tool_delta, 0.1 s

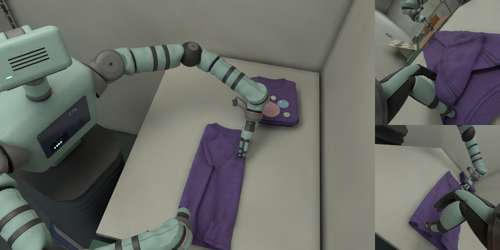R -16 956 360, 0 100 0, 28 0 96, 36, tips 13 15 105, 17 64 105, 4 64 106. L 214 1003 686, -2 100 -8, 25 8 97, 81, tips 12 8 104, 18 -86 105, 4 -86 105. Base. Camera 1018, 0 79 62, 100 0 0

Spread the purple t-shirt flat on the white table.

R499500501500500500501t500500500i500500500m500501500 L500500503501500500495t500497501i500500500m500500500 B500500500
